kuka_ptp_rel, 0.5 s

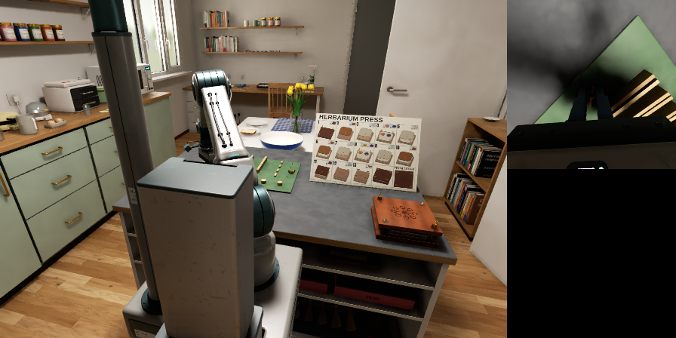R joints -35 48 -5 81 5 51 71, 571 319 21, 0 0 -100, 67 74 0, 14. Torso joints 517. Base. Camera -454 -163 560, 88 24 -42, 26 -96 -1

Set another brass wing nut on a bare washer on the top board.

PTP_REL {A1 1.55, A2 -4.40, A3 0.04, A4 2.46, A5 -0.26, A6 2.07, A7 -2.27}
GRIP(0.0)
